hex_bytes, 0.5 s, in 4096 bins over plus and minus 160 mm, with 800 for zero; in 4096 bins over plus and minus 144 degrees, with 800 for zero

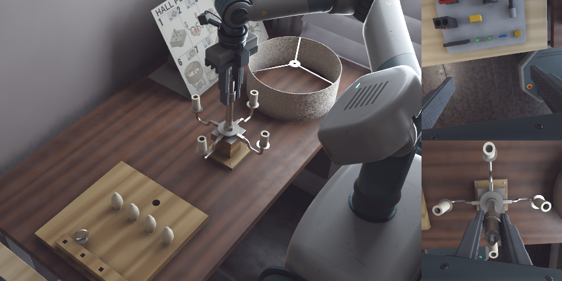R 53 916 1055, 0 100 1, 75 0 66, 27. L -322 769 315, 0 100 0, 61 0 79, 128. Base. Camera 1127, 0 71 70, 100 0 0

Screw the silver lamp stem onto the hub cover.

8097FF8047FB7FDB51FF3800800800800800800000800800800
